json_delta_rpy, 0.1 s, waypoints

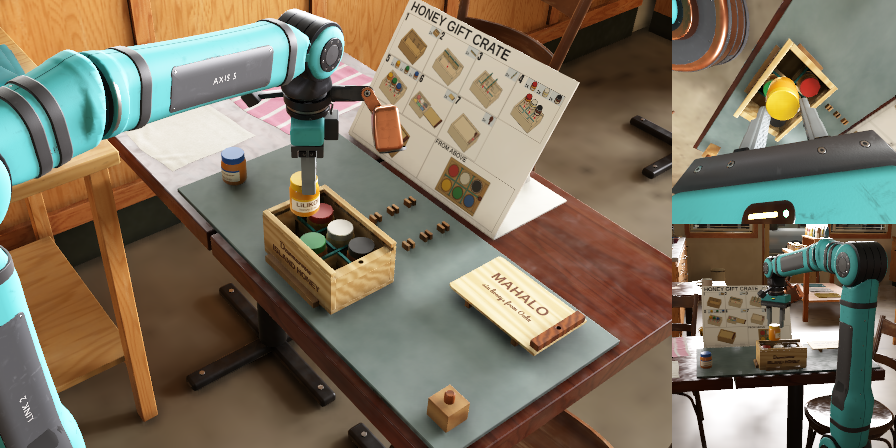R 586 -38 185, 0 0 -100, 83 56 0, 42. Camera -256 -649 934, 65 43 -63, 56 -83 1

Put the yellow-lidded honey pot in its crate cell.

{"arm": {"position": {"x": 3.8, "y": 27.7, "z": -17.8}, "rotation": {"roll": 0.7, "pitch": 0.0, "yaw": -8.0}, "grip": 0.29}}
